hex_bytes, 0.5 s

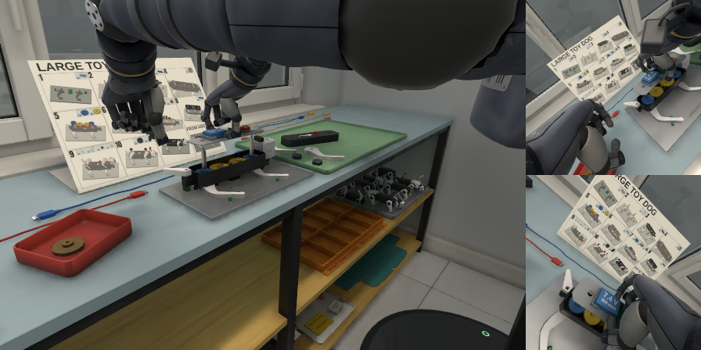R -87 193 706, 1 100 1, -74 0 67, 18, tips 17 24 107, 18 70 107, 7 45 62, -10 42 56, -22 42 51. L -171 152 517, 14 99 9, 54 0 -84, 12, tips 18 -28 107, 18 -66 108, 7 -43 74, -10 -40 66, -21 -39 60. Base. Camera 1024, 1 37 93, 100 -2 0

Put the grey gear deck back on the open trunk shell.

7FC8068CD80180081CF85800800800800800800800800800800800800800800800800800800800800800E06800800800800800800800800800800800800800800800800800800
